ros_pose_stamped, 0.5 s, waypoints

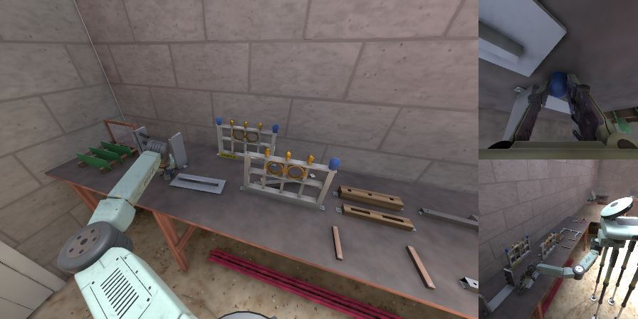R 868 427 31, 47 27 -84, -50 87 0, 30. Base. Head 4 35. Camera 244 6 559, 82 6 -57, 7 -100 0
pose: {position: {x: 0.8684, y: 0.4269, z: 0.0305}, orientation: {x: -0.249, y: 0.926, z: 0.074, w: 0.275}}
gripper: {position: 0.0301}
base: {forward: 0.0000, left: 0.0000, turn_left: 0.000}
head: {pan: 0.072, tilt: 0.602}

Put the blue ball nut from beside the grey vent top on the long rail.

pose: {position: {x: 0.8679, y: 0.4229, z: 0.0975}, orientation: {x: -0.249, y: 0.926, z: 0.074, w: 0.276}}
gripper: {position: 0.0000}
base: {forward: 0.0000, left: -0.0001, turn_left: 0.000}
